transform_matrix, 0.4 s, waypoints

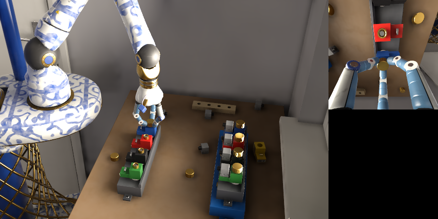R 395 -107 920, 1 1 -100, -65 76 0, 24, tips 0 -20 146, 16 9 146, -18 10 146. Base. Camera 301 -1218 1758, 10 81 -58, 99 -13 0
matrix: -0.760 -0.650 0.010 0.395 -0.650 0.760 0.006 -0.107 -0.011 -0.002 -1.000 0.920; gripper: 0.024; thumb: 0.000 -0.020 0.146; index: 0.016 0.009 0.146; middle: -0.018 0.010 0.146
base: 0.000 0.000 0.000

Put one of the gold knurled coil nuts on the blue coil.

matrix: -0.535 -0.845 0.008 0.395 -0.844 0.535 0.009 -0.105 -0.011 -0.002 -1.000 0.918; gripper: 0.029; thumb: 0.000 -0.023 0.146; index: 0.019 0.011 0.146; middle: -0.022 0.012 0.146
